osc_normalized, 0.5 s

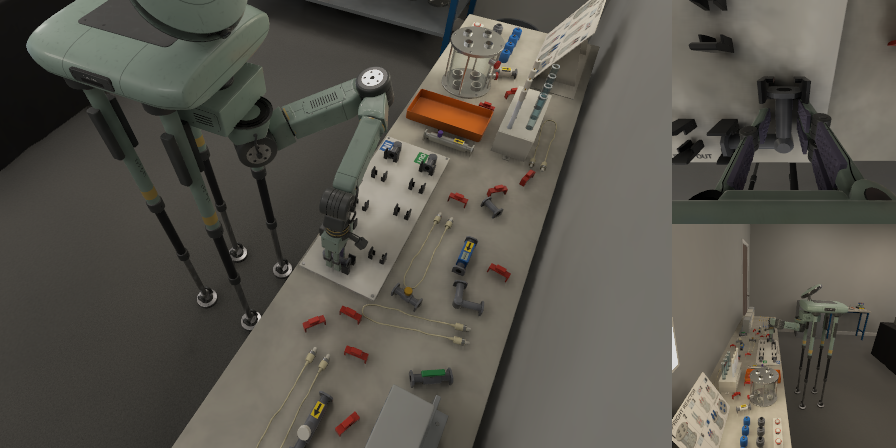R 537 -126 36, 0 0 -100, -7 -100 0, 35. Base. Camera 805 -709 1080, -25 53 -81, 91 41 -1

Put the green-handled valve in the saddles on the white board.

[0.019, -0.012, 0.189, -0.001, 0.004, 0.012, 0.19, 0.000, 0.000, 0.000]
